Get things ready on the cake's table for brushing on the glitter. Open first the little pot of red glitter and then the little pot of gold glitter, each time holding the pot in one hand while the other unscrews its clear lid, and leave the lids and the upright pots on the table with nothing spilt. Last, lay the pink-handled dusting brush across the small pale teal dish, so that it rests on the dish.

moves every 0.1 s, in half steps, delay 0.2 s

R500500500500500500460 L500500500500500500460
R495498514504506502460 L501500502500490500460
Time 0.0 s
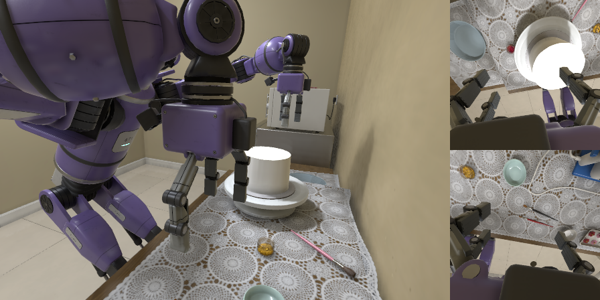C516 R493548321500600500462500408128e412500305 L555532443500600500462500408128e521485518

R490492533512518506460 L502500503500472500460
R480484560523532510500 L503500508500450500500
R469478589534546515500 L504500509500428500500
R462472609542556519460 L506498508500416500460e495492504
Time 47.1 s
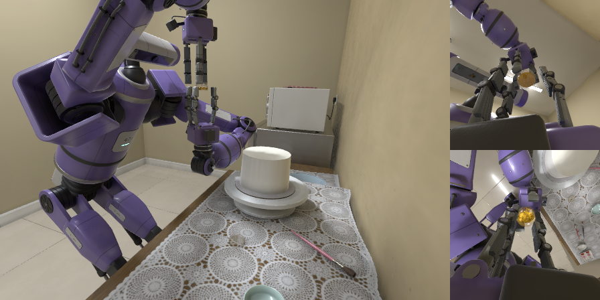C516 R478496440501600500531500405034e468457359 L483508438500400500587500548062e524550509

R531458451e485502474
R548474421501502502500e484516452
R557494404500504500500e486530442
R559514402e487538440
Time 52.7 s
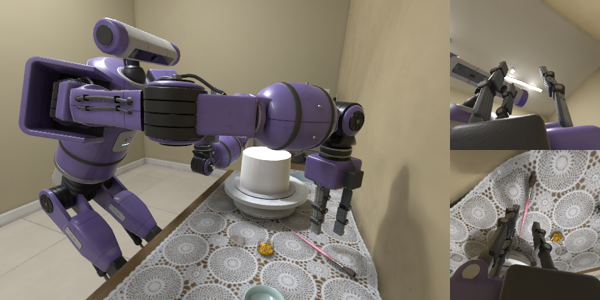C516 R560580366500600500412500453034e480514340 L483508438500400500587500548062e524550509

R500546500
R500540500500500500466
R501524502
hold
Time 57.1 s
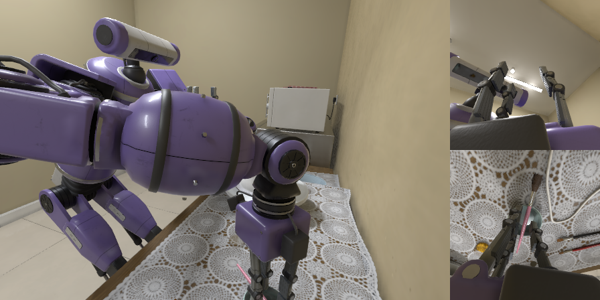C516 R518588326500600500412500453022e437511309 L483508438500400500587500549062e524550509

R498462501500500500540
R489450506
R477446515
R458442527
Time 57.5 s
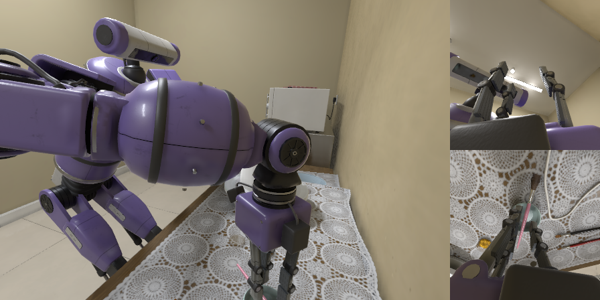C516 R518582326500600500412500453022e436509309 L483508438500400500587500548062e524550509

R439440539
R433438541
R435444540
R451456532
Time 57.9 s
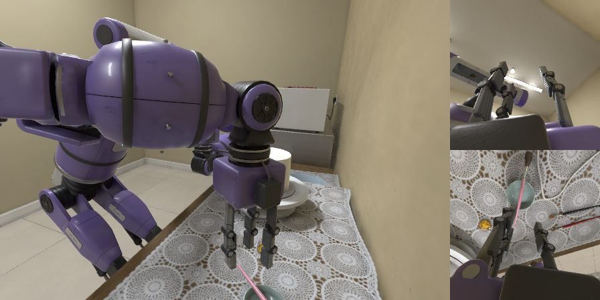C516 R507569333501600499412501453052e428503307 L483508438500400500587500549062e524550509

R467470523
R483486511
hold
hold
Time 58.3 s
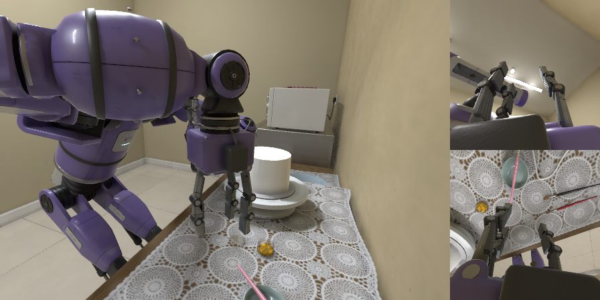C516 R497560339501600499412501453062e420499306 L483508438500400500587500549062e524550509

R500500500501500502500
R500500500
hold
hold
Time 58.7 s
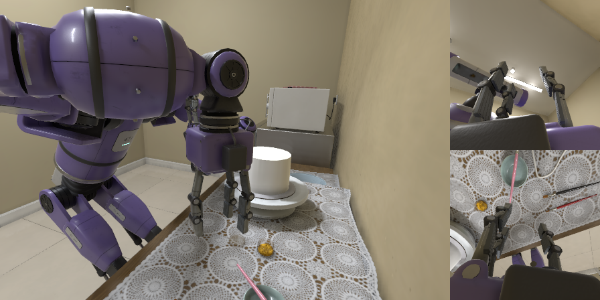C516 R497560339500600500412500453062e419499306 L483508438500400500587500548062e524550509

hold
hold
hold
hold
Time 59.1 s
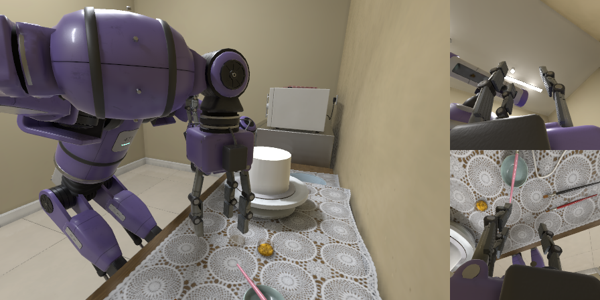C516 R497560339500600500412500453062e419499306 L483508438500400500587500548062e524550509

hold
hold
hold
hold
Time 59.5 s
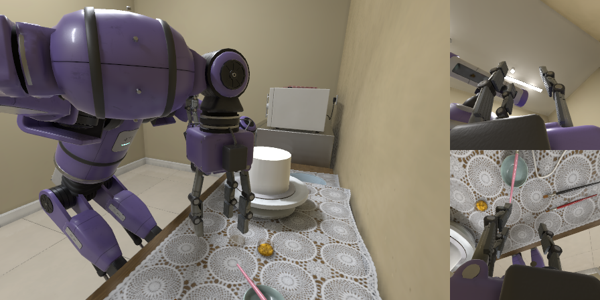C516 R497560339500600500412500453062e419499306 L483508438500400500587500549062e524550509

done
